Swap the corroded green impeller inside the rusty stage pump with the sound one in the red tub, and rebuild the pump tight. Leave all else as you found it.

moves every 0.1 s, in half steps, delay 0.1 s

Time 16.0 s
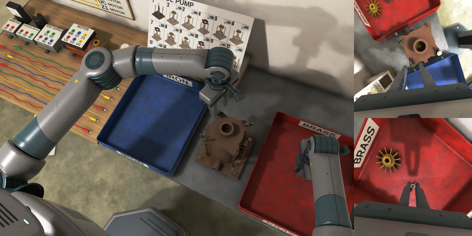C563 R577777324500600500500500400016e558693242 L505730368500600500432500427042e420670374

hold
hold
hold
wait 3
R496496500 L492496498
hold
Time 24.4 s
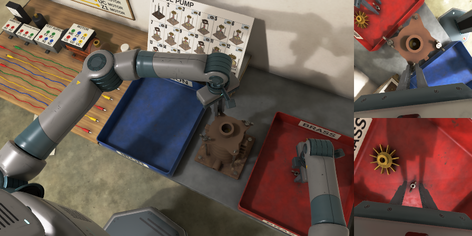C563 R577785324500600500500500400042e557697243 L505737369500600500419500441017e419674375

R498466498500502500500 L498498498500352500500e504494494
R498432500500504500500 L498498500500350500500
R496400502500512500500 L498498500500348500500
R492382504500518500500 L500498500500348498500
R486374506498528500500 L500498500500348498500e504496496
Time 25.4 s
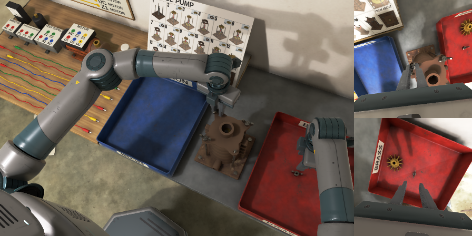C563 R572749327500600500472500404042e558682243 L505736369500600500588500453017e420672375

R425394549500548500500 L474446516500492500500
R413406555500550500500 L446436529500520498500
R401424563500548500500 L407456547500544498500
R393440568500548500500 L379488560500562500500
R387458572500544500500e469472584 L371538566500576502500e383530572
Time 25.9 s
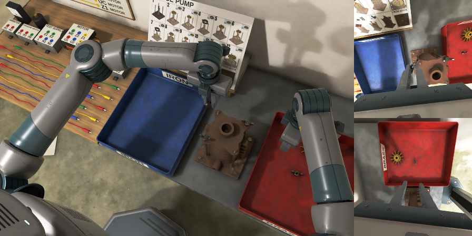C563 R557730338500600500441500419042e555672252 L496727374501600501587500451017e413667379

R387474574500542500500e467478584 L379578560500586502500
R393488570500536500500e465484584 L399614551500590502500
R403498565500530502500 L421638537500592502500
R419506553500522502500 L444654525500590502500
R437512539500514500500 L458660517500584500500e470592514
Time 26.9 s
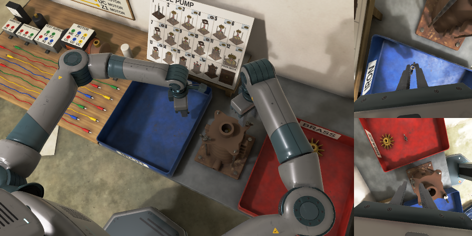C563 R529729357500600499419500441042e546668274 L471774387500600500504500400017e387693393

L498526498
L498510498500502500500
hold
hold
hold
hold
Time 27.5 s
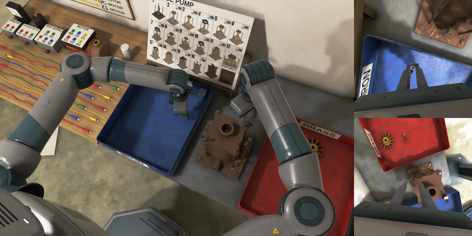C563 R529730357500600499419500441042e546669274 L471779387500600500501500400017e387697392

hold
L500498500
R500498498
L500498498
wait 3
R496508498502484500500 L496514500
R496516500502470500500 L496530500
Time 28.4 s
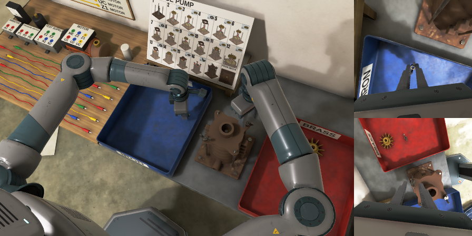C563 R529730357500600499419500441042e546669274 L471779387500600500501500400017e387697392

R498524500502470500500 L496538500
R502526498 L498534500500500498500
R526520486 L498522500
R552510479
R568500495
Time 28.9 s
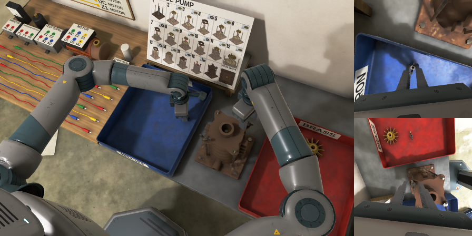C563 R530734357500600500429500430042e547671273 L471785387500600500501500400017e387701392

R564498523
R533498556
R497498576
R461498573
R431498553
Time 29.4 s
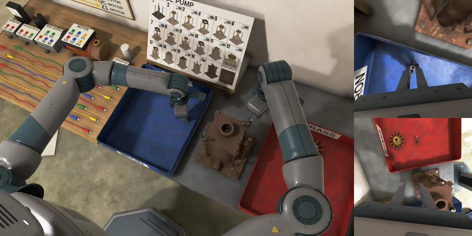C563 R540734362499600500429499430043e545672277 L471786387500600500501500400017e387701392

R422496515
R428496477e504492492
R459496441
R493496422
R535498424
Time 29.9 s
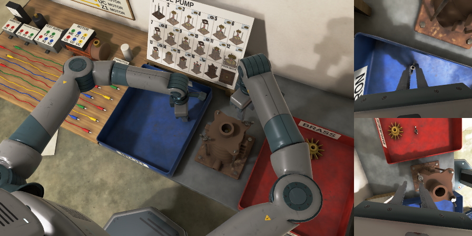C563 R528734365501600500429501430042e543671280 L471786387501600500501500400017e387701392

R565498445
R574498481
R566498521
R535498557
R501498576
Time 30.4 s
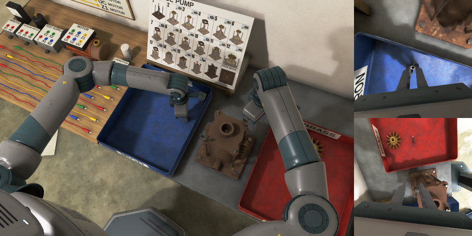C563 R538734356499600501429500430043e548672271 L471786387501600500501500400017e387701392

R461498571
R433496553
R422496515
R428496475
R459496441
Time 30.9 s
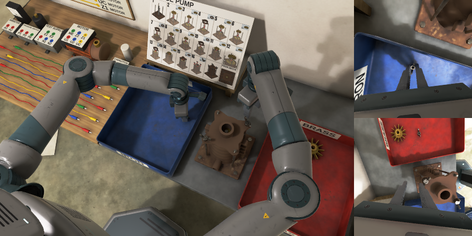C563 R533734368500600500429500430042e541672283 L471786387500600500501500400017e387701392

R493498422
R535498426
R565498443
R574498481
R568498521
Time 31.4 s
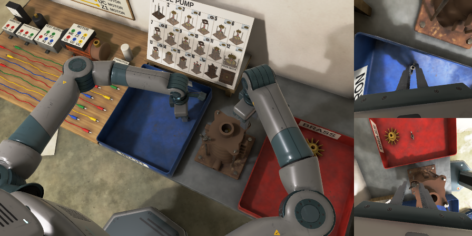C563 R532734356500600501429501430043e548672272 L471786387501600500501500400017e387701392

R535498557
R501498576
R461496571e455494575
R431496553e463494557
R420496515e484492524
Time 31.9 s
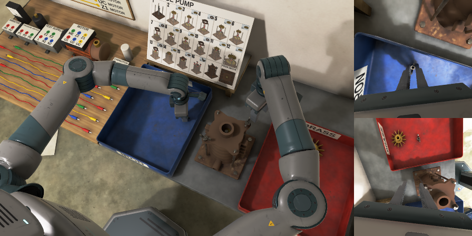C563 R539734365499600500429499430043e543672280 L471786387500600500501500400017e387701392

R428498475
R459498439
R495498422
R537496427
R565496445
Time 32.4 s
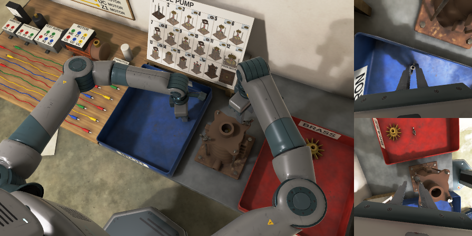C563 R528734361501600501429501430042e545671277 L471786387501600500501500400017e387701392

R574498483
R566498521
R535498557
R501498574
R461498571
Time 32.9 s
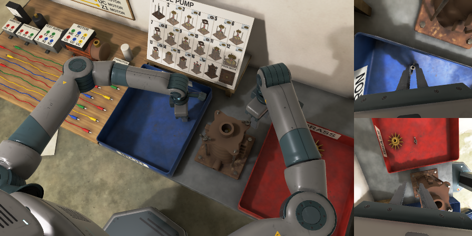C563 R540734359499600500429500430043e547672274 L471786387500600500501500400017e387701392

R433498553
R420496515
R430496475
R471496440
R509498420500504500500
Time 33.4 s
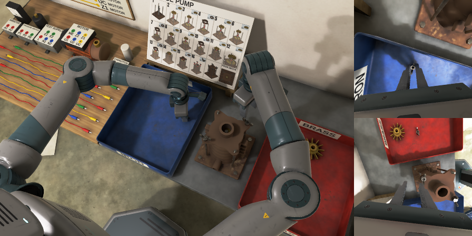C563 R530733367500600500429500430042e542671282 L471786387500600500501500400017e387701392

R515502436500520502500
R501506462498540502500
R490514486498562502500e500498500
R488518498498574500500e496500508
R494514502500558500500
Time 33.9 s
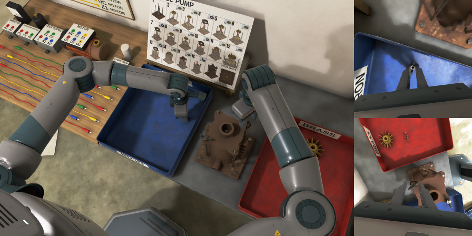C563 R530734357500600501418500443042e547672273 L471786387500600500501500400017e387701392

R496508500500534500500
hold
hold
hold
hold
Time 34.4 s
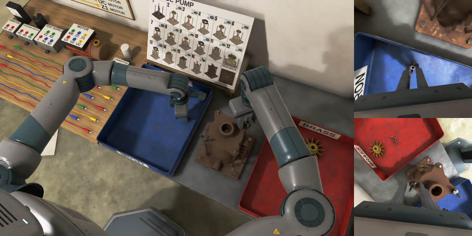C563 R529737357500600500406500466042e547672273 L471786387500600500501500400017e387701392

R498498500500500498460 L498500500500500500525
R498496498500500498460 L498498500
R498496498500500500462
L498492498
L498482498
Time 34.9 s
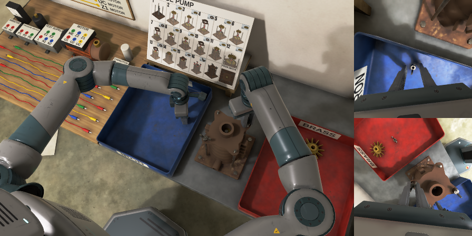C563 R530737357500600500406500466017e547671273 L471786387500600500501500400042e387701392

R496496498500492500500 L498470498
R498496498500454500500 L498454498500502500500
R498496498500408500500 L498438498500504500500
R498496498500374500500 L498414496500512500500e500448506
R498496498500358500500 L500392494500522500500
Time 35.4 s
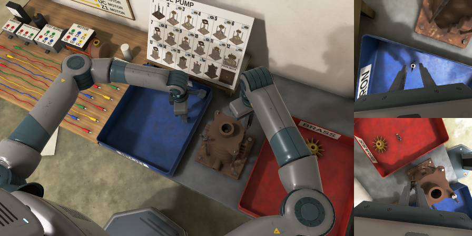C563 R529737357500600500415500448017e547672273 L471780387500600500500500400042e387698392

R498496498500352500500 L502374488500532500500
R498496498500350500500 L504364482500538500500
R500496498500350500500 L508362472500544500500
R500496500500348500500e496504510 L515364464500548500500
R500496500500348498500 L523368450500552502500
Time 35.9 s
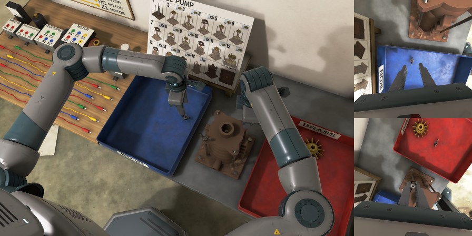C563 R529737357500600500498500400017e547674273 L472756385501600500479500402042e387684393

R498496500500350498500 L529376438500554502500e542430479
R498498500500356498500 L535392422500554502500e552436473
R498496500500368500500 L543408407500552500500
R498484500500406500500 L550428393500550500500
R500470496 L556448385500546500500
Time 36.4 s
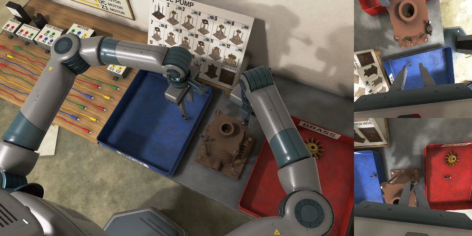C563 R530736357500600500584500446017e547675274 L478732372500600500445500416042e395671389

R504450474500488498500 L554470385500542500500
R511438444500514498500 L552486391500534500500
R519448402500536500500 L541502409500526500500e567500459
R528468370500550502500 L533510426500518500500e552506467
R534500350500562502500 L521514450e534510478
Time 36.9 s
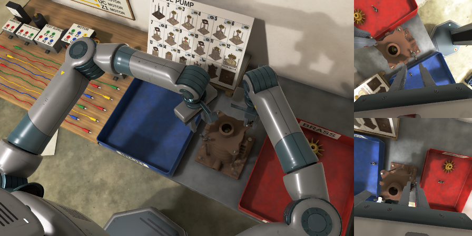C563 R531728350501600501591499458017e550671267 L489726351500600500425500434042e410667381

R534526344498568502500 L512514470e518508488
R532556352498574502500 L504512486e510508494
R528582364498578502500 L500508496
R524608384498580500500
R519628402498578500500e511554402
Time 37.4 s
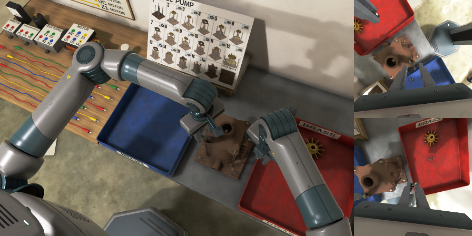C563 R539734321500600501562501421017e558675238 L493729344500600500422500438042e415668378

R513642424500574500500e507558428 L496500500
R509650444500570500500e503556448
R505648462500560500500
R504636476500548500500
R502608486502532500500
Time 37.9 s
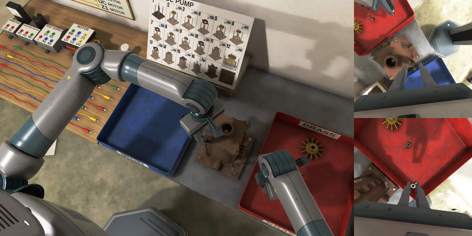C563 R542762306500600500515500401017e560686224 L493730344500600500422500438042e414669378

R498580492502520500500
R498548496
R496526498
R496512500
hold
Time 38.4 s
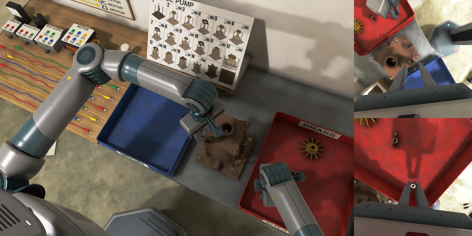C563 R543779304500600500500500400017e559693223 L493730344500600500422500438042e414669378

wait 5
L496498500
R498496500
hold
L496498500
hold
hold
R496514500 L498508500500488498500
R494530500 L500518502500480498500
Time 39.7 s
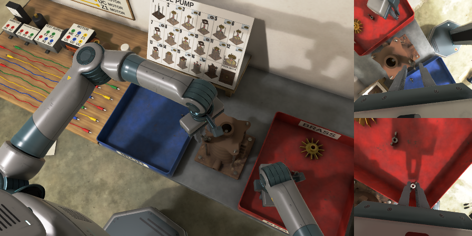C563 R543779305500600500500500400017e559693223 L493730344500600500422500438042e414669378

R494538498 L500526502500480500500
R496534498 L496528502
R498522498 L470520510
L442510517
L426502501
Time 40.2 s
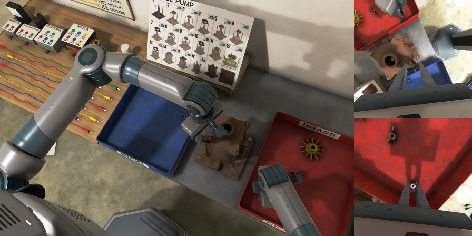C563 R542786305500600500500500400017e559696224 L492734345500600500428500430042e414671379

L430498475
L461498441e498494500
L497498422
L535498424
L563496443
